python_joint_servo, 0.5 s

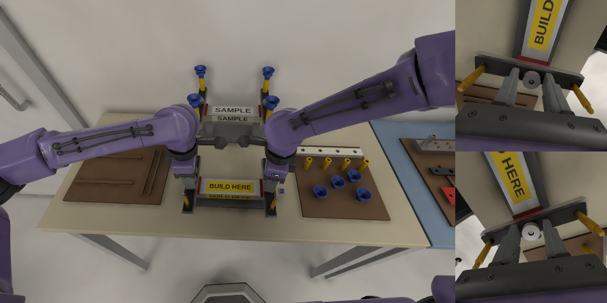R joints 150 8 23 121 -19 -42 158, 414 -137 945, 0 0 -100, 97 -26 0, 39. L joints 89 37 89 112 -58 -107 -164, 436 82 945, 0 0 -100, -100 4 0, 40. Torso joints 755. Base. Camera 125 -4 1463, 61 -3 -79, -5 -100 0
right.servo_j([2.615, 0.136, 0.400, 2.116, -0.340, -0.739, 2.758])
right.gripper.move(0.039)
left.servo_j([1.548, 0.645, 1.547, 1.950, -1.005, -1.870, -2.854])
left.gripper.move(0.040)
torso.move(0.755)
base.move(0.000, 0.000, 0.000)

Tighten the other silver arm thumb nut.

right.servo_j([2.583, 0.202, 0.437, 2.111, -0.433, -0.795, 2.556])
right.gripper.move(0.038)
left.servo_j([1.594, 0.642, 1.500, 1.950, -0.999, -1.825, -2.591])
left.gripper.move(0.039)
